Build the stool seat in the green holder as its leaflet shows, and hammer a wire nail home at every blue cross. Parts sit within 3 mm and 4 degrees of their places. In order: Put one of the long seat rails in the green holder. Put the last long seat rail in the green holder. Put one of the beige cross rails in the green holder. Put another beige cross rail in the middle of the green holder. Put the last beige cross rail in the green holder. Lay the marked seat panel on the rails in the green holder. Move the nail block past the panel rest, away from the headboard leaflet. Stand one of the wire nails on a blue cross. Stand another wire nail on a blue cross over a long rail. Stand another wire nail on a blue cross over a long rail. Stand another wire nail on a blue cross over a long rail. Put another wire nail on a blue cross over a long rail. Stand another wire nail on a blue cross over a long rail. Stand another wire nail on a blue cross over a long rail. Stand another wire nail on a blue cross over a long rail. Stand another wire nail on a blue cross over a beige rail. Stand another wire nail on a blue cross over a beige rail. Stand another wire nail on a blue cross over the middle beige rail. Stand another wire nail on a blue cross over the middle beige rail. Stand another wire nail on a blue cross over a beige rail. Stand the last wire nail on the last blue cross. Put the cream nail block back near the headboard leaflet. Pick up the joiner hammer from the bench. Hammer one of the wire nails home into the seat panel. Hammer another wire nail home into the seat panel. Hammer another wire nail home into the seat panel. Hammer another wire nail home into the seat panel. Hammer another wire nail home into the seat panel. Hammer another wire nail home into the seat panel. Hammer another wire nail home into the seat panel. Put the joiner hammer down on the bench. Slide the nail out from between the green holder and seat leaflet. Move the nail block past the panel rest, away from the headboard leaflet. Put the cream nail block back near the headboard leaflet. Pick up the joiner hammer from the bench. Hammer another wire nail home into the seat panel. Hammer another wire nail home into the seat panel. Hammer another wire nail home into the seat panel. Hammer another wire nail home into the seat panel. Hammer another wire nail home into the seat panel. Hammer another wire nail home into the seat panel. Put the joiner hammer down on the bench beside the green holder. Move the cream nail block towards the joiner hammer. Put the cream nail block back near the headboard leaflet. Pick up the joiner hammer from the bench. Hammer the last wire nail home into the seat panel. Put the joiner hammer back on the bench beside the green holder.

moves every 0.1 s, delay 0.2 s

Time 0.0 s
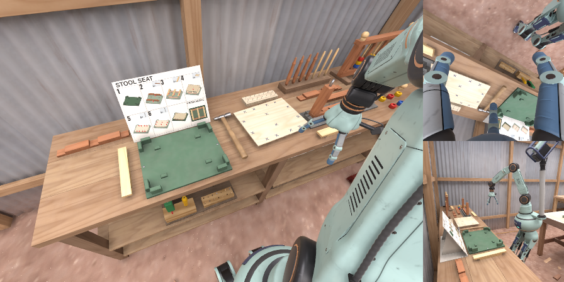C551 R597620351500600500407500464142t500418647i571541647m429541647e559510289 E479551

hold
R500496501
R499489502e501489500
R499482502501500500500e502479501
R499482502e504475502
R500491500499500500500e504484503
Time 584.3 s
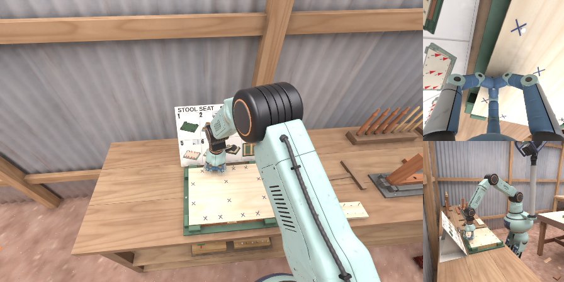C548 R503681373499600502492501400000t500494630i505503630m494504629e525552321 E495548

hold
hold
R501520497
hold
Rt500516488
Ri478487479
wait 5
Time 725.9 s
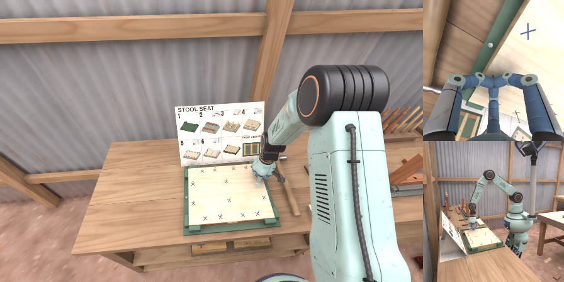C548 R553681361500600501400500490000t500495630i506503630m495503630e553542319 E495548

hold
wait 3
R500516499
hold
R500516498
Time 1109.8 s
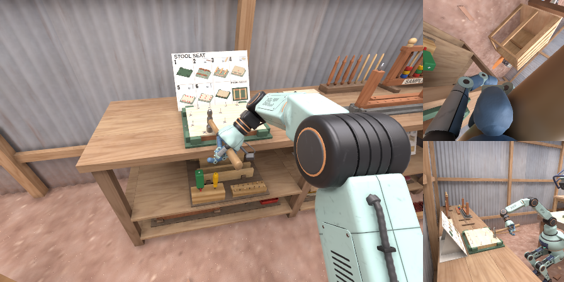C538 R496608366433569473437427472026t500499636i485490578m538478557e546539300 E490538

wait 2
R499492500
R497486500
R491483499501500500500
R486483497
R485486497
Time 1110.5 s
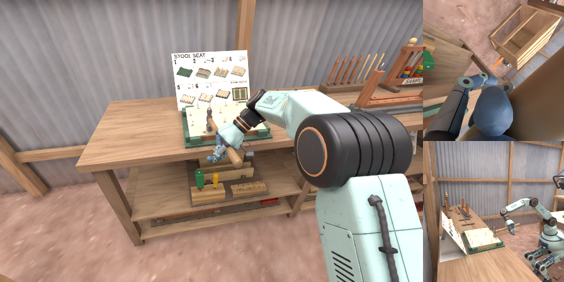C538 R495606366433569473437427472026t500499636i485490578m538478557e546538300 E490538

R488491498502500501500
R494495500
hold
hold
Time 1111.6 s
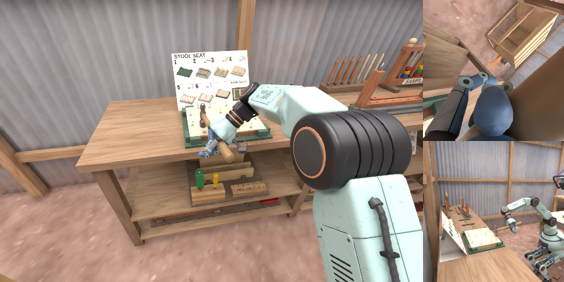C538 R489600364432568472438426474026t500499636i485490578m538478557e544537298 E490538

R503519492501500499500
R501589487476500498500
R499525501494500500500
R500428509523500501500
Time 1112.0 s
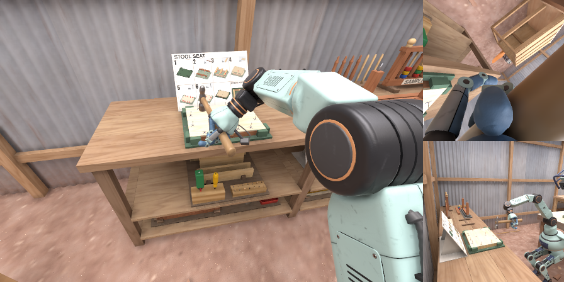C537 R489595365432570479439430465026t500499636i485490578m538478557e544532295 E490538

R499483498502500500500
R501573490476500498500
R500522502493500500500
R500428509522500501500
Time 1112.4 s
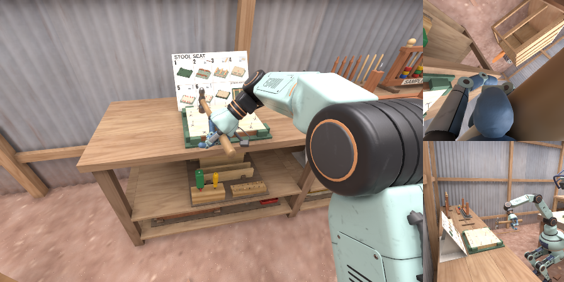C538 R489591365431570483439431460026t500499636i485490578m538478557e544532294 E490538

R499484498501499500500
R501572491476500498500
R500523502493500500500
R501428508522500501500i530524443
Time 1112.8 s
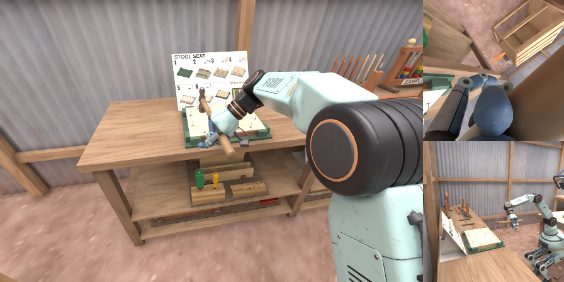C537 R489595365432570480439430464026t500499636i485490578m538478557e544532295 E490538

R499484497501500500500
R500573491476500498500
R499522502493500500500
R501429509522500502500m442529462
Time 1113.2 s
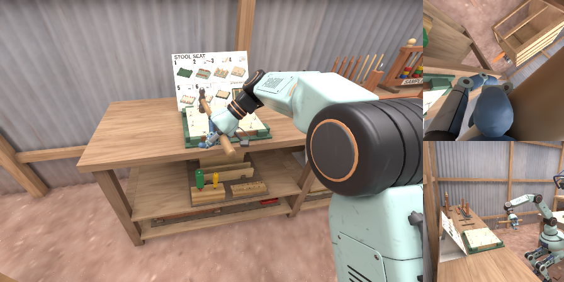C537 R489595365432570480438430464026t500499636i485490578m538478557e544532295 E490538

R500484498501499500500
R501571491476500498500
R499523501493500500500
R501429508522500501500
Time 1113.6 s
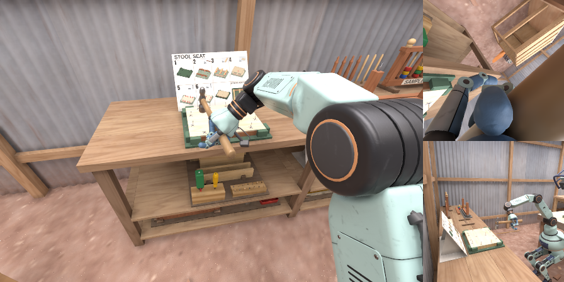C538 R489591365431570484439431460026t500499636i485490578m538478558e544532294 E490538

R500483498502499500500
R501573491476500498500
R499524502493500500500
R500428509522500502500
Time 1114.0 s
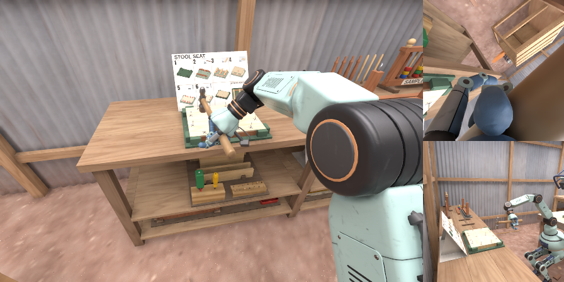C537 R489595365432570480438430464026t500499636i485490578m538478557e544532295 E490538

R499482497501500500500m442528464
R501573490476500498500
R500522502493500500500
R501429509522500501500
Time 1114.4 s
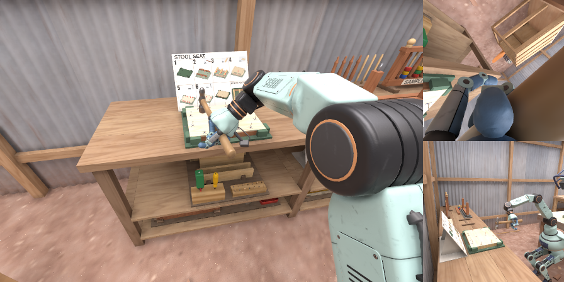C537 R489595365432570480438430464026t500499636i485489578m538478557e544532295 E490538

R500484498502499500500
R501571490477500498500
R499524501492500500500
R500429509522500502500
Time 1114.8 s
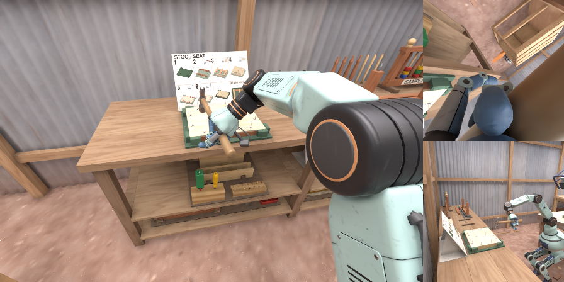C537 R489595365432570480439430463026t500499636i485490578m538478557e544532295 E490538

R500483498502500500500
R501571490476500498500
R499522502493500500500
R500429509522500501500
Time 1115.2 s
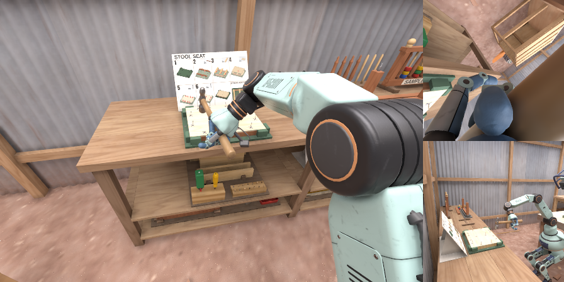C537 R489595365432570480438430464026t500499636i485490578m538478557e544532295 E490538

R500483498502499500500
R501578490475500498500
R499549500485500499500
R500464507511500501500
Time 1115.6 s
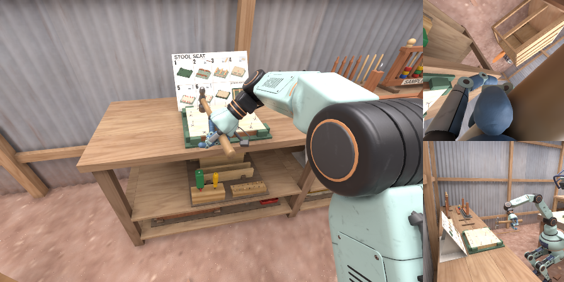C537 R489595365432570480438430464026t500499636i485490578m538478557e544532295 E490538

R499464504
R501495502498500500500
R500512500495500499500
R500508499
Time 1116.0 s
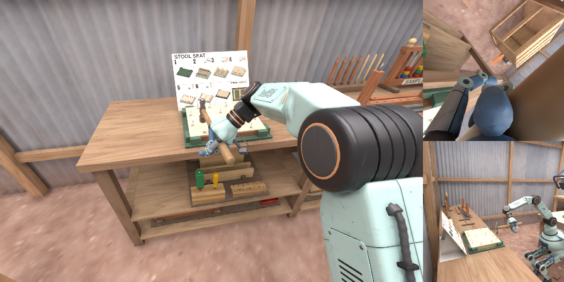C538 R489599365431569478439429466026t500499636i485490578m538478557e544533295 E490538

R501503498500500500500
hold
hold
hold
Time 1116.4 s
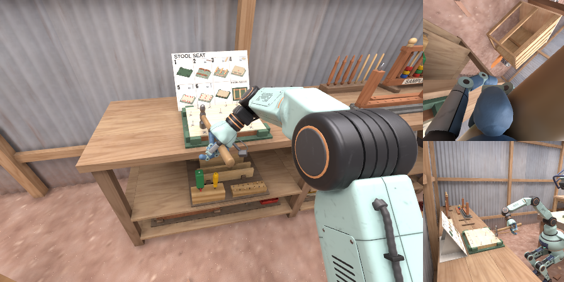C538 R489603364432568474438427471026t500499636i485490578m538478557e544536298 E490538

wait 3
R505493502
R512488503502501500500
R524489506502503499500
R534491508501504499500
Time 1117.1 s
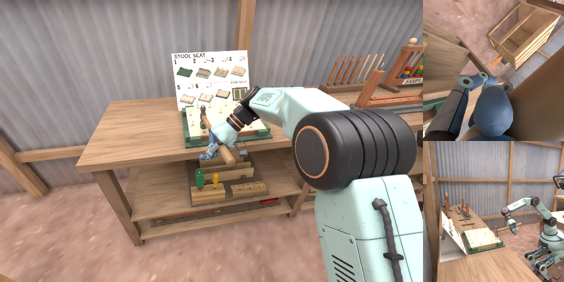C538 R490602364432568473438427471026t500499636i485490578m538478557e544536298 E490538

R540492510501504500500
R541493510501504500500
R539493509501504499500
R535494508501504499500
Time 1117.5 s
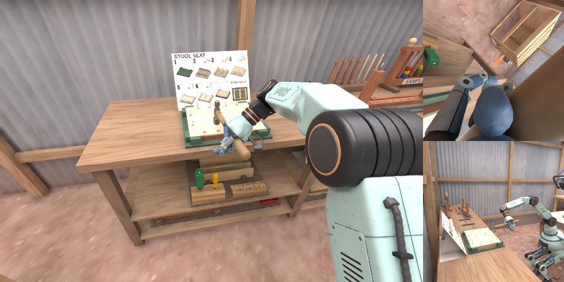C538 R503598367431568476437427476026t500499636i485490578m538478557e549536298 E490538

R526497506501503499500
R516499505
R508500503
R503499501
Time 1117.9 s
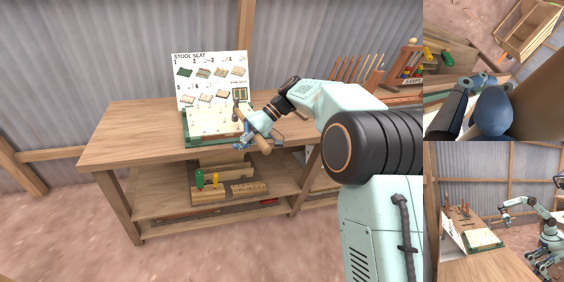C538 R518596371430568478435427481026t500499636i485490578m538478557e555537299 E490538

hold
hold
hold
hold
hold
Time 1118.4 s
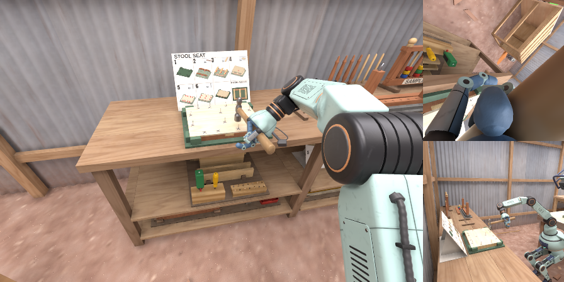C538 R520596372430568478435427481026t500499636i485490578m538478557e556538300 E490538

R495458494513500499500
R492434491520499500500
R498503496505500501500
R506582507486501501500
R502525506496500500500
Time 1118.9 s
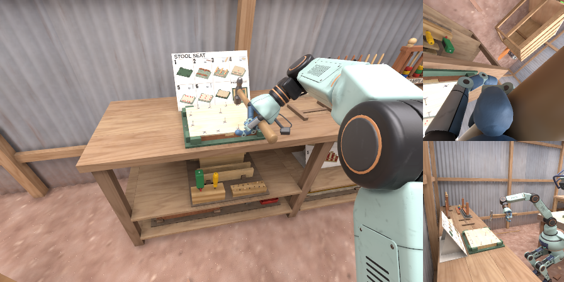C538 R518581370430570488435430470026t500499636i485490578m538478557e555530293 E490538

R495433494515499498500
R499479493507500499500
R506571506488501501500
R502524508496501501500
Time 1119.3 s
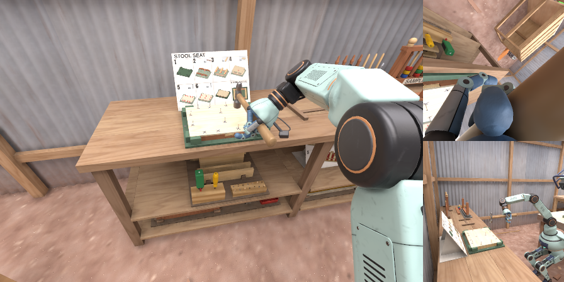C538 R518585370430570486435429472026t500499636i485490578m538478557e555531293 E490538

R495431495515499499500
R499479492505500499500
R506572505487501500500
R502525508496500500500
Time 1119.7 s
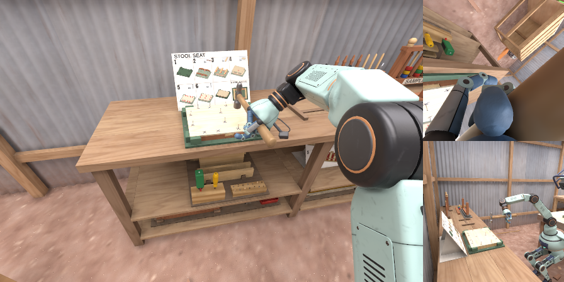C538 R518583371429570488436429470026t500499636i485490578m538478558e555531295 E490538

R495431495515499499500
R498480493504500499500
R506570505487501501500
R502524507496500501500
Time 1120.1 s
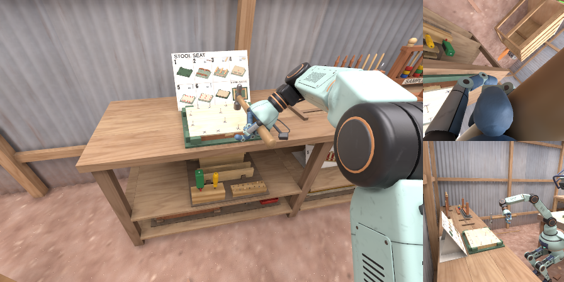C538 R518587370429569486435429473026t500499636i485490578m538478557e555531293 E490538

R495431495515499499500
R498482493501500499500
R506571505484501501500
R502524507495500501500
